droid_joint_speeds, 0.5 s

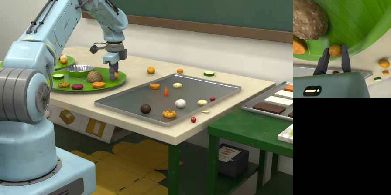R joints -28 58 -7 61 -14 73 66, 663 285 27, 0 0 -100, 91 42 0, 31. Torso joints 403. Camera -417 -755 435, 73 60 -32, 63 -77 0

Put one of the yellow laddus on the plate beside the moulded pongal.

[0.00, 0.01, 0.00, -0.01, 0.00, -0.01, 0.00, 0.49, 0.000]
